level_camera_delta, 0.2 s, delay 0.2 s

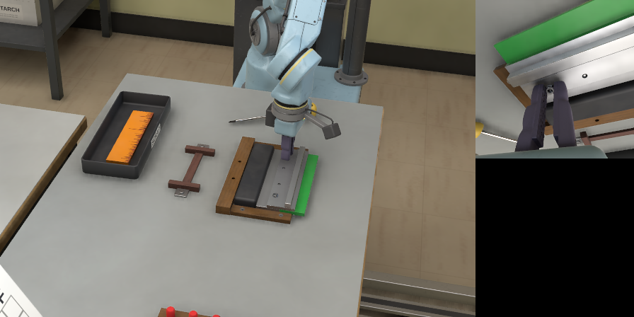R 118 871 1270, -1 100 0, -37 0 -93, 9. Camera 903, 1 57 82, 100 -3 0

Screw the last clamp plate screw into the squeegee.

R497501503500607500499
